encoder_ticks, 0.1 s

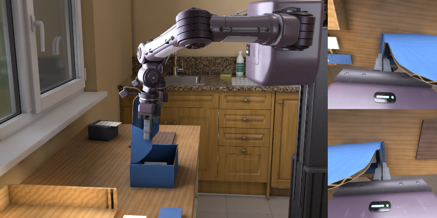R joints 96 42 -111 105 -71 -4 159, 467 -182 191, 6 -1 -100, -12 -99 0, 2. L joints 93 15 -109 87 -71 1 149, 501 34 190, 6 -1 -100, -21 -98 0, 2. Torso joints 898. Base. Camera 502 1345 588, -4 -97 -23, -100 5 -1
3136,2526,781,3247,1242,2001,3860,2,3111,2224,812,3034,1243,2059,3749,2,898,0,0,2048

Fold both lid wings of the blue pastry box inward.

3124,2539,761,3318,1277,1890,3954,0,3089,2259,813,3128,1276,1937,3841,0,901,0,0,2048
